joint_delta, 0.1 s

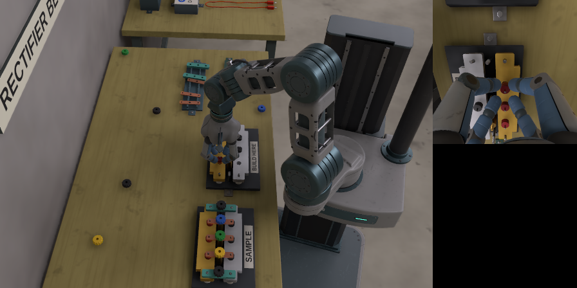R joints 23 91 4 130 0 46 6, 97 -325 76, 0 0 -100, -50 -86 0, 24, tips 0 -21 157, 21 0 157, 0 22 157, -22 0 157. Torso joints 587. Base. Camera 960 -83 1122, -64 -19 -75, -30 96 1

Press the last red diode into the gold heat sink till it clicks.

R500500501500500500500492t500504500i495500500m500495500r504500500 B500500500
